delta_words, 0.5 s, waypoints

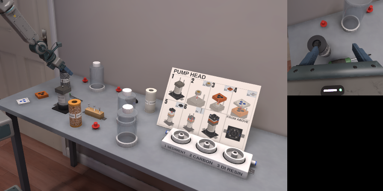R -427 555 1420, 44 75 49, 75 0 -66, 92. Base. Camera 1497, 2 44 90, 100 -6 0

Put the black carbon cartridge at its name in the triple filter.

R left 54 down 4 away 4 tipaway 0 close 1
